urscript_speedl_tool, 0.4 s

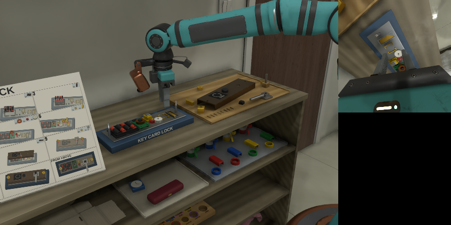R -34 491 1113, 0 100 0, 31 0 -95, 38. Base. Camera 592, -2 43 90, 100 4 0

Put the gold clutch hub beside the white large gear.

speedl(in_tool([0.252, -0.086, 0.010, -0.01, -0.01, 0.87]), a=5)
rq_move(167)
set_base([0.000, 0.000, 0.000])
